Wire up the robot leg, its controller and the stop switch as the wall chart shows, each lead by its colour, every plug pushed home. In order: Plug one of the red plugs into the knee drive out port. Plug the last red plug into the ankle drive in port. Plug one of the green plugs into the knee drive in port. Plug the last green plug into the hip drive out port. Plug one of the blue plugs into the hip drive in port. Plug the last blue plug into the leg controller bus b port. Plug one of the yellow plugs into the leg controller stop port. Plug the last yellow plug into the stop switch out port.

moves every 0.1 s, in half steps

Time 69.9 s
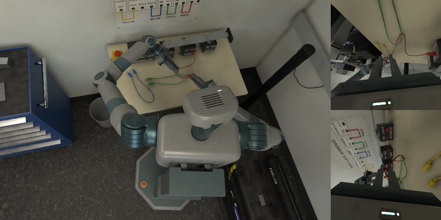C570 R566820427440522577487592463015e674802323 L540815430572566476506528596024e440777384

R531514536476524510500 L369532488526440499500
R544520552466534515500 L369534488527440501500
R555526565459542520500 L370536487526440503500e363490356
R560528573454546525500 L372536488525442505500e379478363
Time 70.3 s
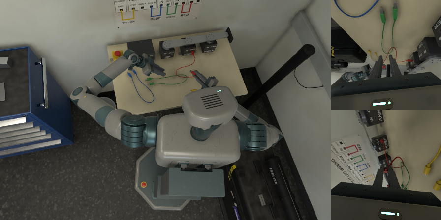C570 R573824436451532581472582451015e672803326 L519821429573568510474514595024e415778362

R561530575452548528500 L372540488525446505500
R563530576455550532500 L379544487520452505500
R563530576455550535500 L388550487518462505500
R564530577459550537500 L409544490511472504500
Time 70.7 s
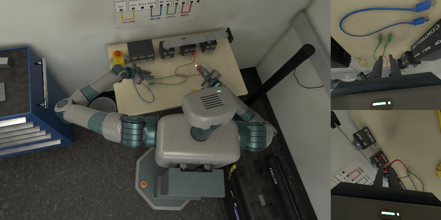C570 R581828446465544583448564444015e666805332 L502828427566567533452504587024e400774342

R564530577461550540500 L433536492507482504500
R564530575465550542500 L460524494
R565530576468550544500
R564530575470548545500 L493504496502498501500
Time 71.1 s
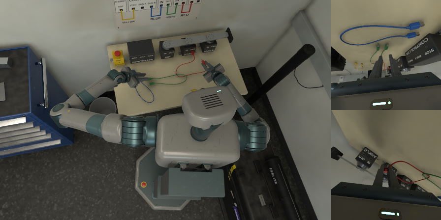C570 R592834461476555580419535452015e659808338 L493833426562567540445501583024e397773336

R564530575474548547500
R559528574478544547500
R549528571483540543500 L501498498
R536526566489530533500
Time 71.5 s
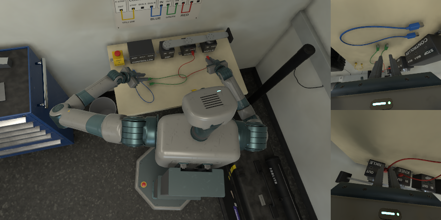C570 R601839473480559578405508470015e652810343 L493833426562567541445500583024e397773335

R520522559493520521500
R508516548496512511500
R502512533
R500504521
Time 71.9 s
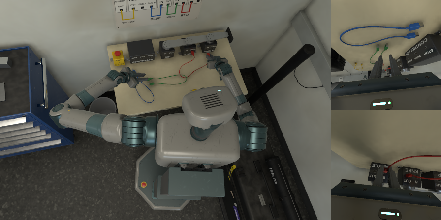C570 R602842480482560578403500477015e646809349 L493833427562567541445500583024e397773335

R500502509
hold
hold
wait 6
R504498497 L505496498
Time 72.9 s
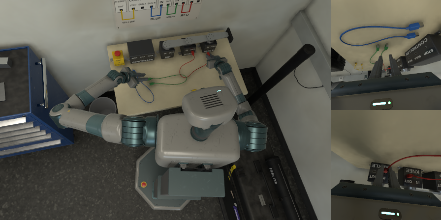C570 R602842481482560578403500477015e645809350 L493833426562567541445500583024e397773335

hold
hold
hold
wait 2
R503496504
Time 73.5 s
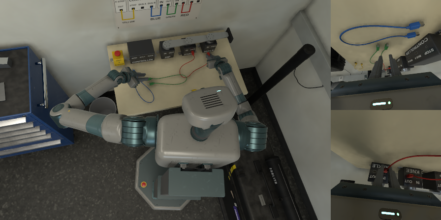C570 R602842481482560578403500477015e645809350 L493833427562567541445500583024e397773335

R503494506
R503492511
R500494512
R498496512
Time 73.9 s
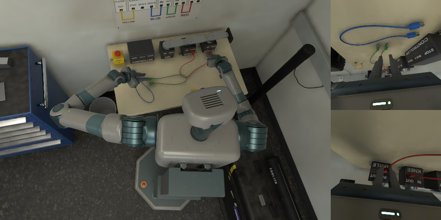C570 R602841483482560578403500477015e645809351 L493833427562567541445500583024e397773335

R498498512
R498498512
R498498512
R497496514
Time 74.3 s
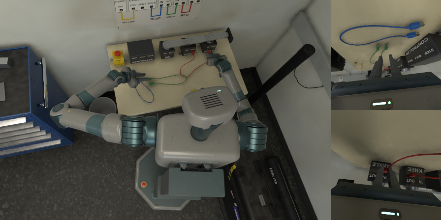C570 R601841485482560578403500477015e644808353 L493833427562567541445500583024e397773335

R497496514
R498498515
R500498516
R499498518
